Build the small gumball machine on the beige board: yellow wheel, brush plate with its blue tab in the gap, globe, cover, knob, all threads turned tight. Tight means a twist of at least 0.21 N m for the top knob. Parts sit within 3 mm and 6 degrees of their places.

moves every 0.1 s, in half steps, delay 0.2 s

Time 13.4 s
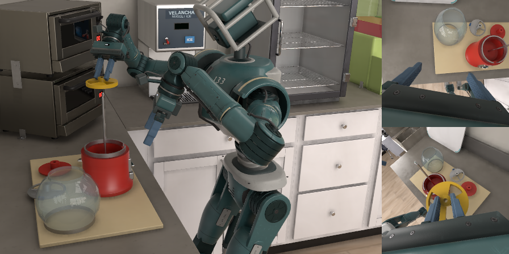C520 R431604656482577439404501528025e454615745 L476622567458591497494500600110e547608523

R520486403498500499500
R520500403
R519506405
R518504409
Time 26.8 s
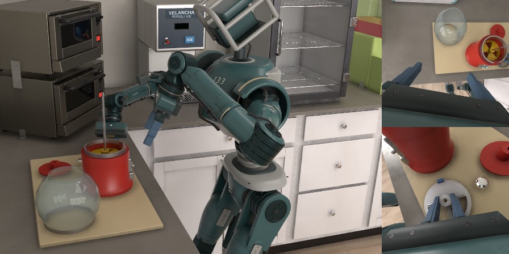C520 R434682663498577436400500503025e473637763 L476622567458591498494500600110e547608523

R500508500
R500500500
hold
hold
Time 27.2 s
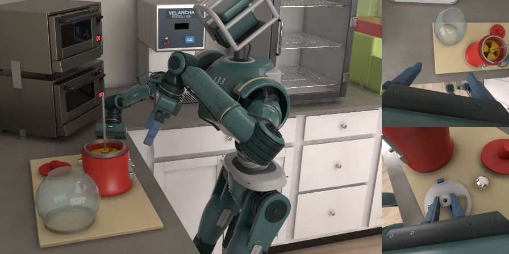C520 R434683663499577436400500503025e473638763 L476622567458591498494500600110e547608523

hold
hold
hold
R500500500500500500525
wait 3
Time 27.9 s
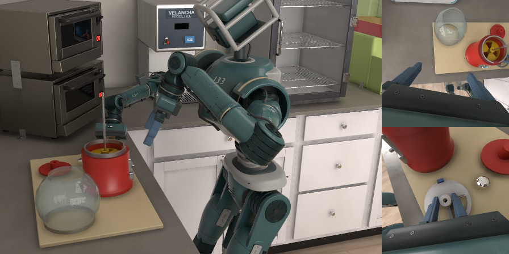C520 R434683663499577436400500503035e474638763 L476622567458591498494500600110e547608523

hold
hold
R500496500
R500482500
R500468500500506500500
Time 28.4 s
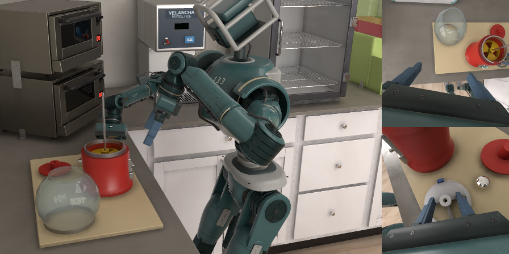C520 R434683663499577436400500503050e474638763 L476622567458591498494500600110e547608523

R498460499500522500500
R499460497500538500500
R497476497500552500500
R497492497500562500500
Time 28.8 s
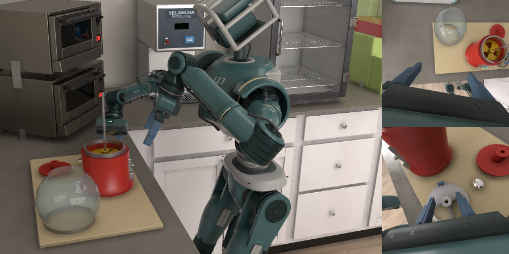C520 R434677663494577436400500510050e474635764 L476622567458591498494500600110e547608523

R498498499500566500500
R498498499500566500500
R497498501500566500500
R499498504497568501500
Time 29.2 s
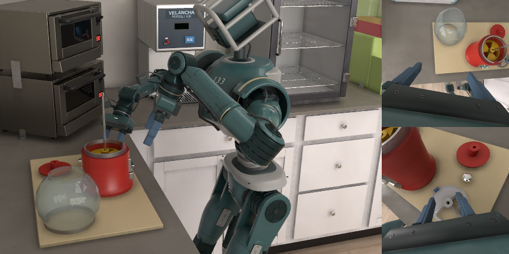C520 R433674663468577446414500551050e474636764 L476622567458591498494500600110e547608523

R499498504499568502500
R501498504500566500500
R503498505500566500500e469540422
R504500506500564500500e460516424
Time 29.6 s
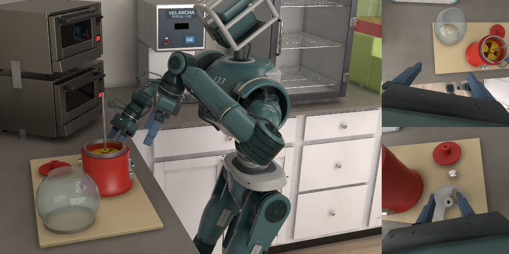C520 R433673663445577468449500586050e470646755 L476622567458591498494500600110e547608523

R505500504500558500500e458496431
R505500504501550498500e463488441
R503498503501534498500e474488458
R502500501502520501500
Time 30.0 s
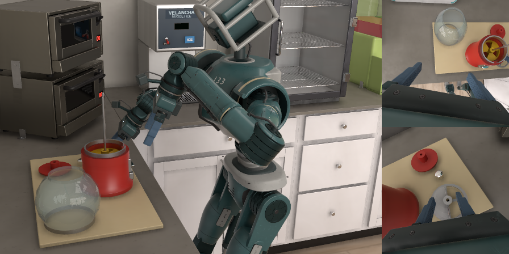C520 R434673664436577496494500600050e463650739 L476622567458591498494500600110e547608523

R502500501
hold
hold
hold
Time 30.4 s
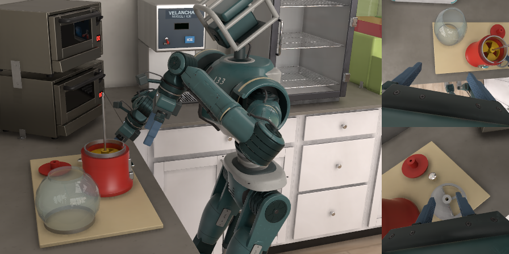C520 R434673664436577508512499599050e459649732 L476622567458591498494500600110e547608523

hold
R496510501e498490506
R491522501498500499500e496484511
R489532501e496486511
R492538499e497490508
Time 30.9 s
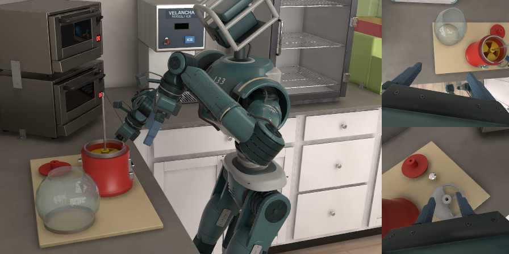C520 R434673665436577508512499599050e459649733 L476622567458591498494500600110e547608523

R494534500e498490506
R498524499e497492503
R500512500
hold
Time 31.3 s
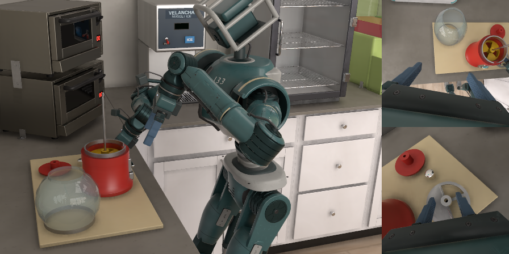C520 R432681665436577508512500599050e458646735 L476622567458591498494500600110e547608523

hold
hold
R501500498500500500460
R501500498500500500460
R500500500500500500460
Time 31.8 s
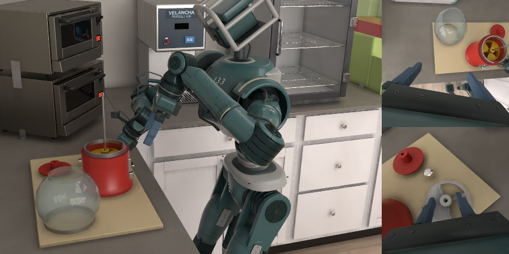C520 R432682665436577507512500599050e458646735 L476622567458591498494500600110e547608523

R500500500500500500460
hold
R500500500
hold
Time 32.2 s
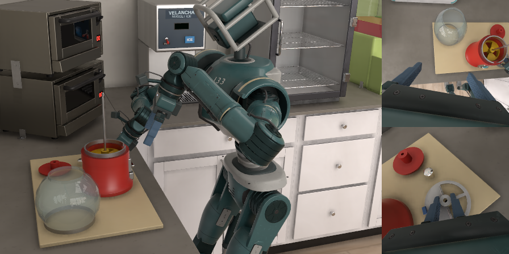C520 R432682665436577507512500599025e458646735 L476622567458591498494500600110e547608523

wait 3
R500482500e491480497
R501460498500498500500e480458497
R499428491500486500500e471428505
R501400485500472500500e472404516
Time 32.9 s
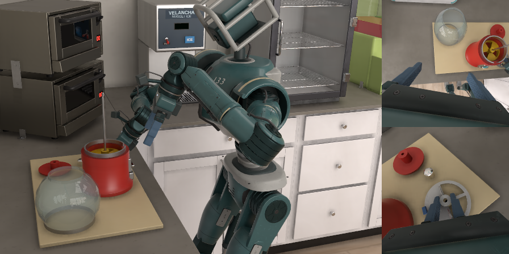C520 R432681665436577507512500599025e457644735 L476622567458591498494500600110e547608523

R501382479500456500500e485406533
R501376473500442500500e501422542
R500374468498436499500e510432541
R502372469498434499500
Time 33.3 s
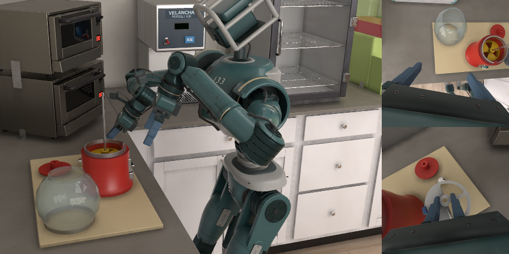C520 R432661662436577495491500600025e452626738 L476622567458591498494500600110e547608523

R504372470500434500500
R503374472499434502500
R505374472497434501500
R506376470498434499500
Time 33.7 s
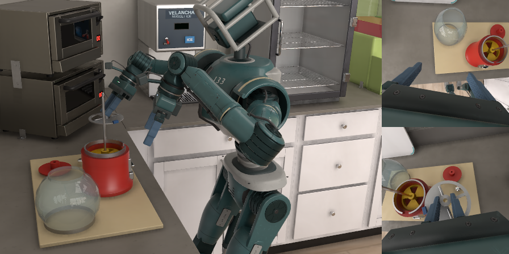C520 R433634655447577465445500584025e454613746 L476622567458591498494500600110e547608523

R510388457500432500500
R513408443499432502500
R511440422499436502500
R512470407499442502500
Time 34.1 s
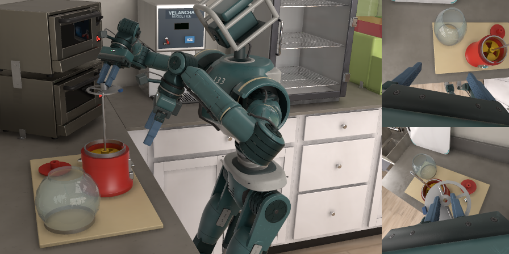C520 R434607648471577443412501547025e453605743 L476622567458591497494500600110e547608523

R512494401497450501500
R511506404497456501500
R509508427500468500500
R507504454500480500500
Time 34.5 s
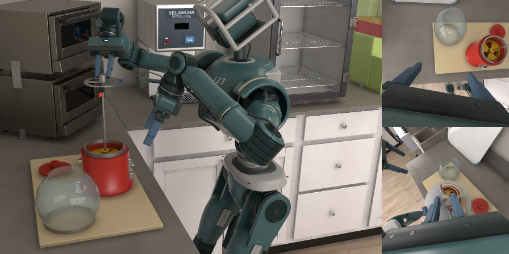C520 R437599629498577436400501504025e447602724 L476622567458591497494500600110e547608523

R503502478499490502500
hold
hold
hold
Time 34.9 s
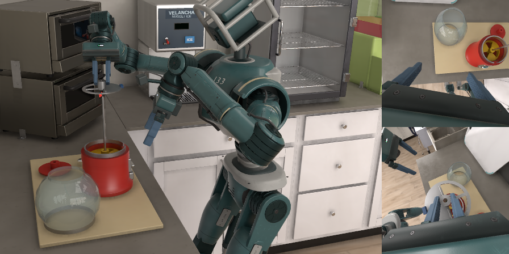C520 R439600617509577437401500486025e445602712 L476622567458591498494500600110e547608523

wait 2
R502502501
R502508501
R502510501501498498500
R502510501
R502510501
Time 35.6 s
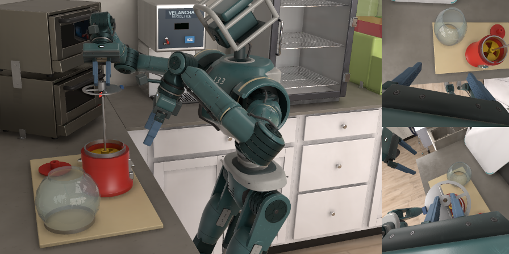C520 R439601617509577437401500486025e445603713 L476622567458591498494500600110e547608523

R502512501
R500512500
R500512500
R500510500
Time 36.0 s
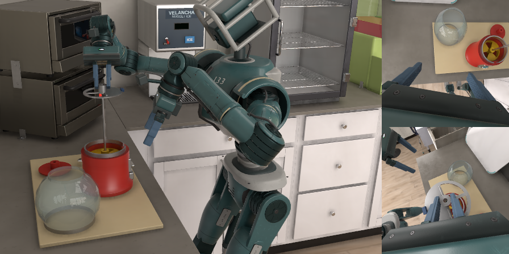C520 R439603617510577437401501485025e445604713 L476622567458591498494500600110e547608523

R500510500
R500510500
R500508500
R500504500
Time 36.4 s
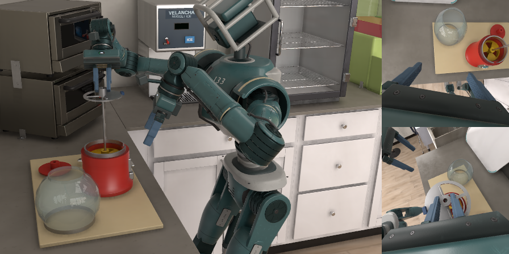C520 R439606617510577437401501485025e445606714 L476622567458591498494500600110e547608523

hold
R499500502
hold
hold
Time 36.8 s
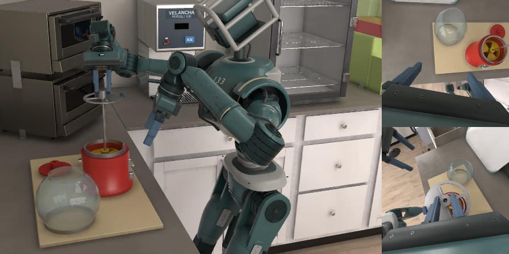C520 R439607617510577437401501485025e445606714 L476622567458591498494500600110e547608523

hold
R500508500
R500524500
R500546500
R500572500
